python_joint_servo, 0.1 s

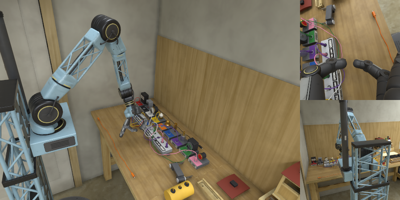R joints -8 39 12 126 -71 44 -81, 581 14 143, 13 -53 -83, -94 21 -28, 15, tips 0 -20 157, 30 123 158, 0 18 161, -30 125 157. Torso joints 664. Base. Camera 112 -981 973, 42 77 -47, 89 -46 5
arm.servo_j([-0.144, 0.686, 0.208, 2.197, -1.231, 0.767, -1.410])
arm.gripper.move(0.015)
arm.move_thumb(0.000, -0.020, 0.157)
arm.move_index(0.030, 0.123, 0.158)
arm.move_middle(0.000, 0.018, 0.161)
arm.move_ring(-0.030, 0.125, 0.157)
torso.move(0.664)
base.move(0.000, 0.000, 0.000)

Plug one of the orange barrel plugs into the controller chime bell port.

arm.servo_j([-0.144, 0.707, 0.184, 2.248, -1.301, 0.818, -1.469])
arm.move_thumb(0.000, -0.020, 0.158)
arm.move_index(0.030, 0.125, 0.157)
